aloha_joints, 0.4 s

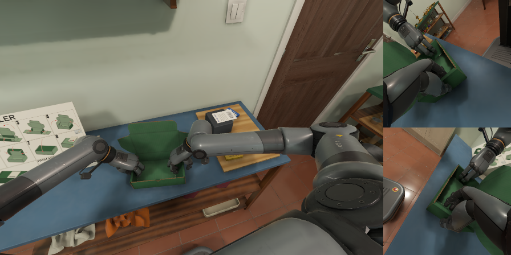R joints 36 62 -64 120 64 -51 -13, 450 -121 830, -3 -17 -99, 27 95 -17, 34, tips 17 28 124, 26 79 125, 6 79 125, -13 40 66. L joints 48 48 -64 95 95 -59 -66, 512 88 817, 7 3 -100, 30 95 5, 3, tips 16 -46 123, 25 -66 124, 6 -65 123, -14 -43 56. Torso joints 693. Base. Camera 122 -29 1447, 64 -25 -73, -37 -93 0
[0.831, 0.844, -1.113, 1.651, 1.659, -1.036, -1.154, 0.03, 0.016, -0.046, 0.123, 0.025, -0.066, 0.124, 0.006, -0.065, 0.123, -0.014, -0.043, 0.056, 0.629, 1.086, -1.114, 2.090, 1.119, -0.895, -0.221, 0.36, 0.017, 0.028, 0.124, 0.026, 0.079, 0.125, 0.006, 0.079, 0.125, -0.013, 0.040, 0.066, 0.693, 0.000, 0.000, 0.000]

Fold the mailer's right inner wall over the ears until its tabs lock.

[0.831, 0.829, -1.120, 1.625, 1.663, -1.043, -1.159, 0.01, 0.022, -0.079, 0.104, 0.024, -0.050, 0.119, 0.006, -0.052, 0.117, -0.014, -0.043, 0.056, 0.631, 1.082, -1.115, 2.082, 1.123, -0.897, -0.225, 0.31, 0.017, 0.033, 0.124, 0.026, 0.079, 0.124, 0.006, 0.079, 0.124, -0.013, 0.040, 0.066, 0.692, 0.000, 0.000, 0.000]
